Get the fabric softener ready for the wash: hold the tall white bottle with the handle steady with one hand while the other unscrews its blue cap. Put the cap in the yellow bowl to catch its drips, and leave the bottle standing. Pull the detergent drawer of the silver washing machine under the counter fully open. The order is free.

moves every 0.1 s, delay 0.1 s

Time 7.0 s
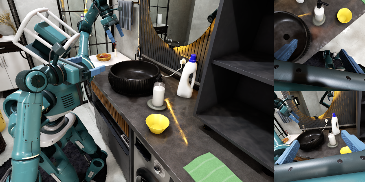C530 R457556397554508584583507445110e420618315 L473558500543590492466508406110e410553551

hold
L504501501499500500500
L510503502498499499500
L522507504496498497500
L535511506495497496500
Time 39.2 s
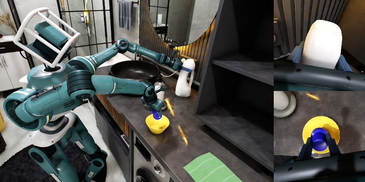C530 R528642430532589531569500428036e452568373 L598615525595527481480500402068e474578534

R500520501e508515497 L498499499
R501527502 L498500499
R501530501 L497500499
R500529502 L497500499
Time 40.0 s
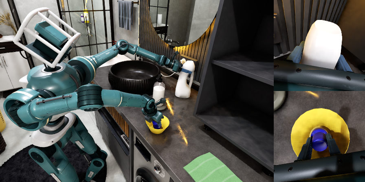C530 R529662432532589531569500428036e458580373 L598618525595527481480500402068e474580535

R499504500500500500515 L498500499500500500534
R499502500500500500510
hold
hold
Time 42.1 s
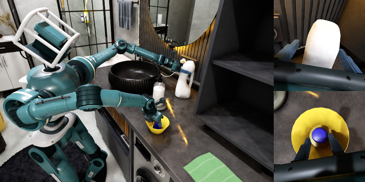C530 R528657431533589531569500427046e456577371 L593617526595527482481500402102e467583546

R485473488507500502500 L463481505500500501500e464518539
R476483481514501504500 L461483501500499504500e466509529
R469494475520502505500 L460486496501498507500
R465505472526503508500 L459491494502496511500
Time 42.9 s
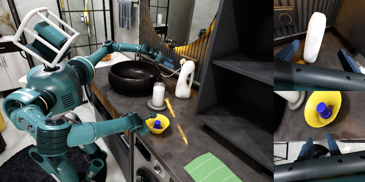C530 R506653413524563574557553437036e436598325 L560607525587549491490499400102e445589564

R484526487528513513500 L474504501501494513500
R489531491527515514500 L482504502501496511500
R493535493526516514500 L489503502501497507500
R495541496525517513500 L495501501
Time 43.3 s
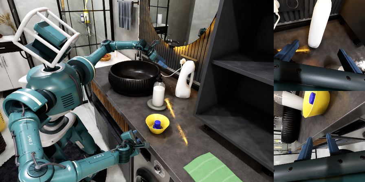C530 R500664408531534589532584456036e424624318 L550608526578563498498500400102e444588564

R498546498523519512500
R499552501521521511500 L500501501500500501500
R499557503519521509500
R498560504515521506500e468562535
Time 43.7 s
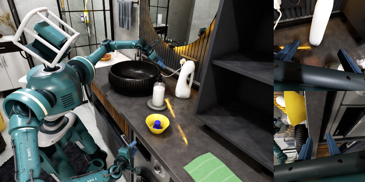C530 R500685407552512585508598482036e411651326 L550608526576564499498500400102e444587564

R497560504512521504500
R496556504508520502500
R496548504506517501500
R497534504503511500500
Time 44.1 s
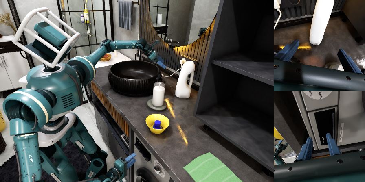C530 R499709408574502567500600497036e399672344 L550608526576565499498500400102e444587564

R498521503501507500500
R499509501
R499503501
hold
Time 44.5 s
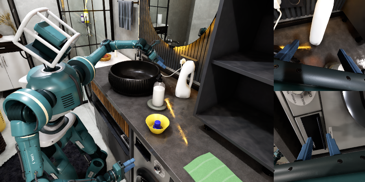C530 R498717408580501560500600499036e396675349 L550608526576565499498500400102e444587564

hold
hold
R503500504
R506500508
R510500515
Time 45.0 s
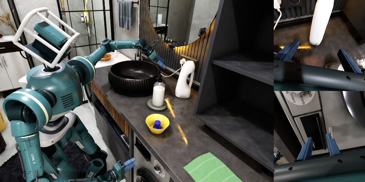C530 R499717410580501560499600499036e398675351 L550608526576565499499500400102e444587564

R514500520
R517501522
R517501522
R516500518
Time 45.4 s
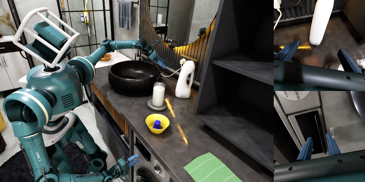C530 R506717419580501560500600499036e404677358 L550608526576565499499500400102e444587564

R514500514
R513500509
R511500507
R507501504
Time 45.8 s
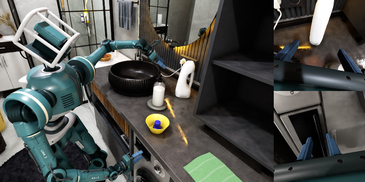C530 R511717423580501560499600499036e409677363 L550608526576565499499500400102e444587564

R504500503
hold
hold
R500500500500500500464
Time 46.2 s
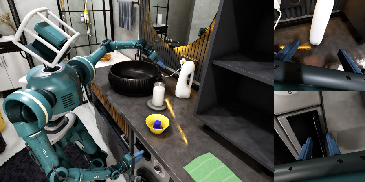C530 R512717424580501560499600499036e410677364 L550608526576565499498500400102e444587564

hold
hold
hold
hold
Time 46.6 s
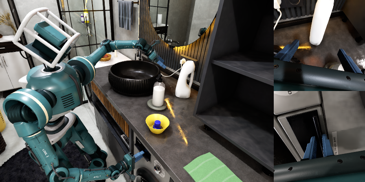C530 R512718424580502560499600499009e410677364 L550608526576565499498500400102e444587564

hold
hold
hold
R499497499
R496497498
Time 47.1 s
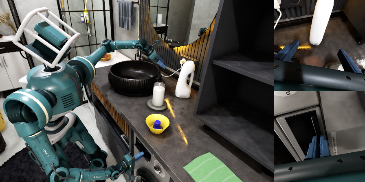C530 R512718424580501560499600500007e410677364 L550608526576565499498500400102e444587564

R490497494
R483497490
R477497486
R473497484500500499500
